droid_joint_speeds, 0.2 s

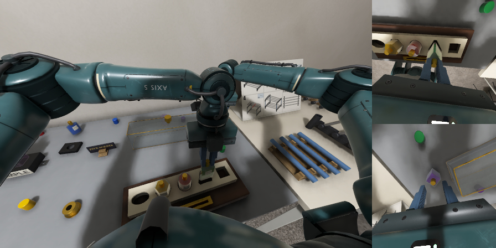R joints 99 42 -101 82 97 -86 -130, 535 -244 106, 0 0 -100, 17 98 0, 41. L joints 103 -4 -91 94 -67 87 -86, 293 -110 152, -17 1 -99, -6 -100 0, 14. Torso joints 411. Base. Camera 113 -15 459, 74 -14 -66, -18 -98 0

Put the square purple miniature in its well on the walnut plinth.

[0.00, 0.00, 0.00, -0.01, 0.00, 0.00, -0.01, 0.63, -0.06, -0.01, -0.06, 0.02, -0.06, -0.05, -0.01, 1.00, 0.000, 0.000, 0.000, 0.00]
